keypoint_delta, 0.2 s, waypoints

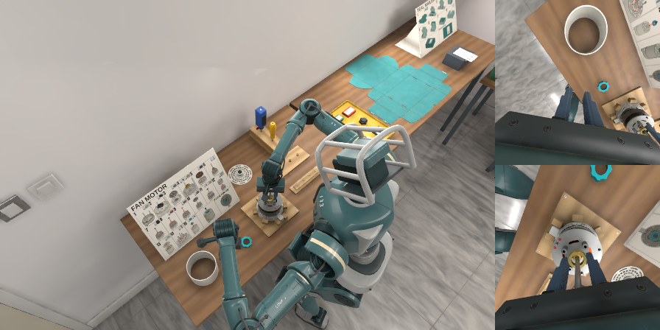R 46 1239 705, -1 100 0, -100 -1 7, 33. L -109 1152 429, 0 100 0, 6 0 100, 21. Base. Camera 2147, -3 82 58, 100 4 0

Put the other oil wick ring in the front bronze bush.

R500501500468501501532501497 L500500500 B500500500
